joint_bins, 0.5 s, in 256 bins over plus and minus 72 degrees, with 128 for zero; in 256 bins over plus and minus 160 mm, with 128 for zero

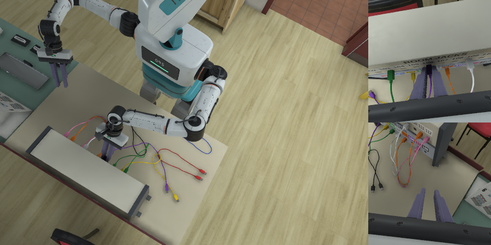R joints 111 88 -93 118 100 -75 -1, 445 -344 1029, 42 27 -87, 55 -84 0, 24. L joints 104 14 -102 87 74 -76 80, 596 31 975, 51 3 -86, 7 -100 0, 14. Torso joints 336. Base. Camera 710 346 2099, -38 -10 -92, -54 83 13

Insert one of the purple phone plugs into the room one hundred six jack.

128 128 128 128 128 128 128 47 128 128 128 127 129 128 127 57 128 128 128 128
